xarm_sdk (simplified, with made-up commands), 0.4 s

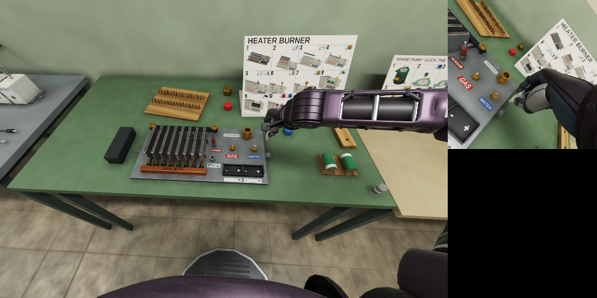R 492 -118 131, 1 0 -100, 98 18 1, 6, tips 15 34 103, 20 54 104, 3 51 103, -9 34 56, -18 33 50. Base. Camera 124 2 535, 59 4 -81, 6 -100 0
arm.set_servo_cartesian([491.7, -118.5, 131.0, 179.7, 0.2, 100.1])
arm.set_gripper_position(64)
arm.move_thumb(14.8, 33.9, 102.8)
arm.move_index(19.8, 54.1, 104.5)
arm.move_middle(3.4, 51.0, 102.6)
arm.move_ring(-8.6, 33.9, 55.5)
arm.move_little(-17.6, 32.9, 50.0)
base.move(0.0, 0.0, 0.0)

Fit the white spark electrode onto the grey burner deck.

arm.set_servo_cartesian([466.5, -13.2, 130.2, 179.8, -0.2, 103.7])
arm.set_gripper_position(0)
arm.move_thumb(15.1, 47.1, 97.3)
arm.move_index(18.4, 45.1, 101.5)
arm.move_middle(3.5, 44.8, 100.1)
arm.move_ring(-8.7, 34.4, 55.2)
arm.move_little(-17.3, 32.9, 49.9)
